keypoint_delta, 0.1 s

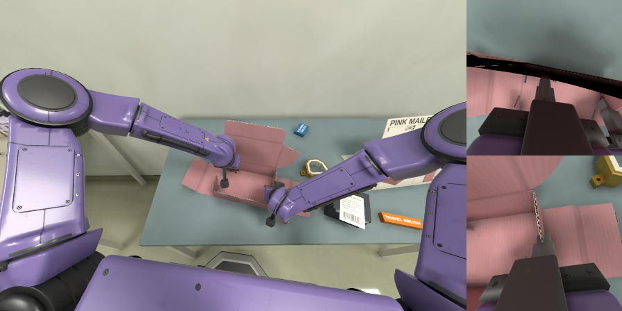R 166 594 286, 11 80 59, 98 0 -19, 2. L -9 550 364, 13 94 32, 97 -6 -22, 0. Base. Camera 615, 0 79 62, 100 0 0

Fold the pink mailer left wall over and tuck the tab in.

R501505502504502496495502497 L466456502480514451480512451 B500500500
